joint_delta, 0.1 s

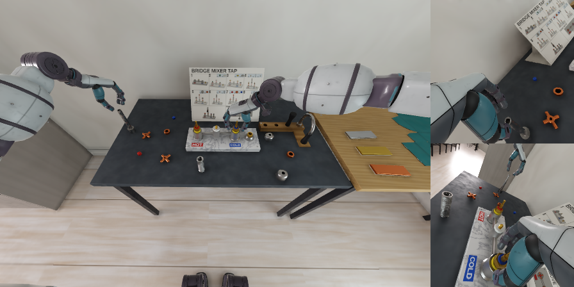R joints 116 45 -109 100 102 -37 -24, 722 -95 892, 0 -1 -100, 35 94 -1, 46, tips 21 25 153, 34 91 155, 9 91 155. L joints 65 59 -24 88 71 -71 -10, 785 502 975, 0 0 -100, -93 36 0, 34, tips 21 -31 153, 34 -85 155, 9 -85 154. Torso joints 457. Base. Head 1 52. Camera 203 1 1408, 62 1 -78, 2 -100 0

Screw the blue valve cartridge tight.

R406487635437581359265499t500500500i500499500m500500500 L501499500499500500499501t500500500i500501500m500501500 B500500500
